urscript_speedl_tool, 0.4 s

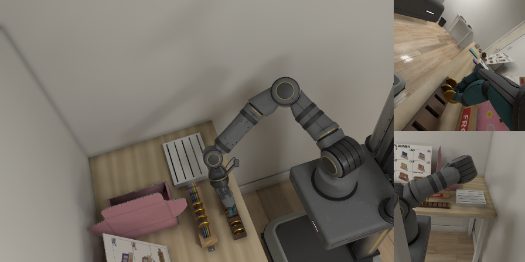R -38 1320 577, 2 100 -7, 28 -7 -96, 0, tips 13 35 104, 18 46 105, 5 46 105. Base. Camera 2195, -10 82 57, 99 12 0

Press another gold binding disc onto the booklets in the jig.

speedl(in_tool([-0.118, -0.045, -0.184, -0.07, 0.00, 0.01]), a=5)
rq_move(255)
set_thumb([0.000, 0.000, 0.000])
set_index([0.000, 0.000, 0.000])
set_middle([0.000, 0.000, 0.000])
set_base([0.000, 0.000, 0.000])
